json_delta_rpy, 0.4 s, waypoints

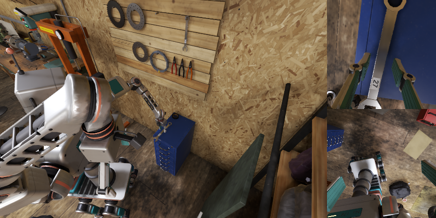R 453 -288 1444, 0 0 -100, 0 -100 0, 144. L 502 479 655, 7 12 -99, 84 -55 0, 46. Camera 609 -485 1879, -7 72 -69, 100 7 -3

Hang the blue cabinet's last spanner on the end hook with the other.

{"right": {"position": {"x": 0.1, "y": -0.2, "z": 0.0}}, "left": {"position": {"x": -0.2, "y": 0.0, "z": -14.5}, "rotation": {"roll": 0.3, "pitch": -0.4, "yaw": -0.6}}}
